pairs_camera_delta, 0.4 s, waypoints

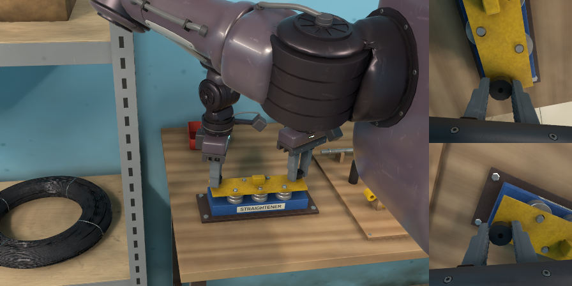R 191 69 1061, -3 87 49, -80 28 -53, 27. L 3 78 1030, -4 87 50, -15 49 -86, 26. Base. Camera 656, 3 -87 -50

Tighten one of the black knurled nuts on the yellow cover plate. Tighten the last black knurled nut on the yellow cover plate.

R: position x=-1 y=+0 z=+0 rotation rx=-0.2 ry=+6.1 rz=+3.6 grip=+14 | L: position x=+0 y=+0 z=+0 rotation rx=-0.3 ry=+6.2 rz=+3.4 grip=+15 | base forward=+0 left=+0 turn_left=+0.0
